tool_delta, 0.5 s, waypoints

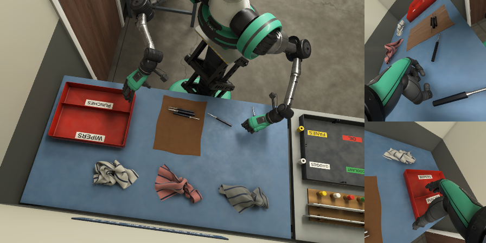R -133 1052 541, 0 100 0, -78 0 -62, 96, tips 15 -12 123, 21 106 124, 4 106 125, -13 107 122, -28 104 102. L 444 1212 445, -1 100 -1, 98 1 19, 11, tips 18 -28 107, 17 -65 108, 6 -43 74, -10 -40 66, -21 -39 60. Base. Camera 2083, 6 93 36, 100 -7 0

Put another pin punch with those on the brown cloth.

R500500500 L525560509500501515499t500500500i500500500m500500500r500500500l500500500 B500500500
